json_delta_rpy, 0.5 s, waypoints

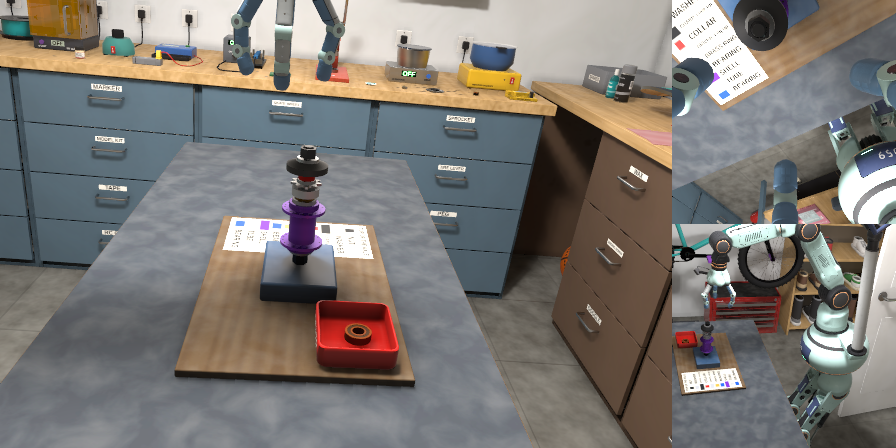R 525 88 1157, 0 -1 -100, -83 -56 1, 90, tips 0 -55 147, 46 25 147, -45 27 147. Base. Camera 606 -622 1271, 0 92 -40, 99 4 9

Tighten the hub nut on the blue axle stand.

{"arm": {"position": {"x": -79.8, "y": -13.4, "z": 43.2}, "rotation": {"roll": 0.3, "pitch": 0.5, "yaw": 8.1}, "grip": 1.00, "thumb": {"thumb_x": 0.0, "thumb_y": -27.2, "thumb_z": -0.5}, "index": {"index_x": 25.2, "index_y": 15.5, "index_z": -0.5}, "middle": {"middle_x": -26.0, "middle_y": 14.1, "middle_z": -0.5}}}
